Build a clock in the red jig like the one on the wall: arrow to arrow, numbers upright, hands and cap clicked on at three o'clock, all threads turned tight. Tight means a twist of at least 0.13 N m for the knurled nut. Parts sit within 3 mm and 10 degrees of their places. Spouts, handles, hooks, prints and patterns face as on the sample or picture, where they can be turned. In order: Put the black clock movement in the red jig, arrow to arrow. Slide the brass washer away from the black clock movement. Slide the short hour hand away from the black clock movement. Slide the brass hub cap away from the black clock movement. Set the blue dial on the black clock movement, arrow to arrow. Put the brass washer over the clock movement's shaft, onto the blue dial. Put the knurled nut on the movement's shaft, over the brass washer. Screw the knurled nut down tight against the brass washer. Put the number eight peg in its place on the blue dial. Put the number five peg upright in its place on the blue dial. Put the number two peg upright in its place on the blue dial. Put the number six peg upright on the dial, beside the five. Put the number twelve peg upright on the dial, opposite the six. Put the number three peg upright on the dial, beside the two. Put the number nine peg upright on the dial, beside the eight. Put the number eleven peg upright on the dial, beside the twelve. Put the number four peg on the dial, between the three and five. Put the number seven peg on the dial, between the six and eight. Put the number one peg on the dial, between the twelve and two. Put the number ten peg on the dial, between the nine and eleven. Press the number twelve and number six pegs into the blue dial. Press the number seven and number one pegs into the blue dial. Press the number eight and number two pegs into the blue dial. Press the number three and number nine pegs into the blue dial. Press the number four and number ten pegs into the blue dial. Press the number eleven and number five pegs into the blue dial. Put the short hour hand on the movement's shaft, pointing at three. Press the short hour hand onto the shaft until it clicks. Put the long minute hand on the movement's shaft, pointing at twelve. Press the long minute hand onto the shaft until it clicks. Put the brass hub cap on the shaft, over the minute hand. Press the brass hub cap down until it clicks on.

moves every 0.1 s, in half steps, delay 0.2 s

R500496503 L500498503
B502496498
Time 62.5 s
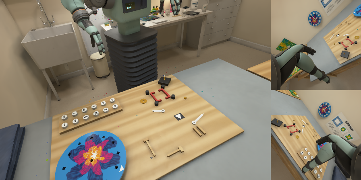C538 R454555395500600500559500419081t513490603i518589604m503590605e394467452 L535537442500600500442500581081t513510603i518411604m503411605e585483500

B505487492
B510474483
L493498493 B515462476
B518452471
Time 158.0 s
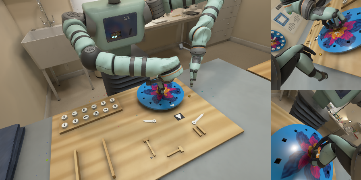C538 R518609381500600500498500600009t513524591i516553592m505538553e452556374 L556602390500600500527500596048t513502603i512420605m505463562e596521467

R497498497500604500500
R497498497500610500500e407500472
R497498497499612499500t502505498
R496498498500612497500
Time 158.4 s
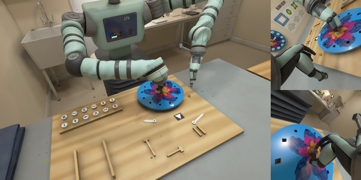C538 R519609381499600499563501577009t513524591i516553592m505538553e434558368 L556602390500600500527500596048t513502603i512420605m505463562e596521467

R496498498500612497500
R494498500501608499500e476482495
R493498501501606499500
R494498500501610499500
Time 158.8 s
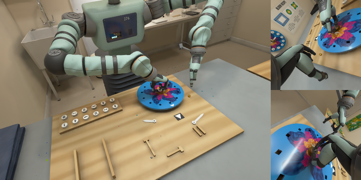C538 R518609380499600499599501515009t514524591i516553591m505538553e425552365 L556602390500600500527500596048t513502603i512420605m505463562e596521467

R496498501499612499500
R496496501499612499500
R496496501499612499500
R496496501497612500500
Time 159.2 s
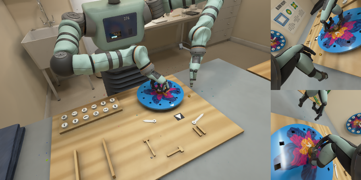C538 R517609380500600501571501429009t515524591i516553591m505538553e432556367 L556602390500600500527500596048t513502603i512420605m505463562e596521467

R497496503496592501500
R499496501496556501500e553478516
R499496501499532501500e535470508
R497496500500524500500
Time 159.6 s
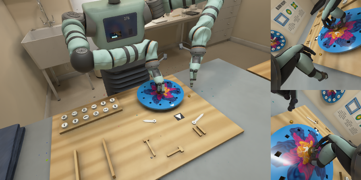C538 R517609380500600500517500401009t514524591i516553591m505538553e445555370 L556602390500600500527500596048t513502603i512420605m505463562e596521467

R497496500500522500500
R498496504500522500500e525474509
R501500513501520501500e559386524
R497498506501522501500e578328548
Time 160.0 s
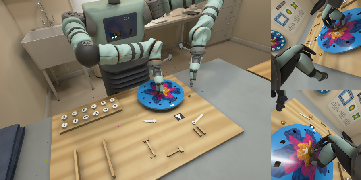C538 R517609381500600500496500400009t514523591i516553591m505538553e453548373 L556602390500600500527500596048t513502603i512420605m505463562e596521467

R496494498500524500500e569362561
R497492497500524500500e553416560
R497492497500516500500e533456541
hold
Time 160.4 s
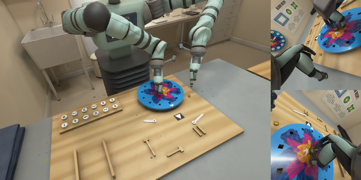C538 R517609381500600500479500402009t514524590i516553591m505538553e467519384 L556602390500600500527500596048t513502603i512420605m505463562e596521467

R496494498500502500500
hold
hold
R499496501499498499500t500502499i500497498
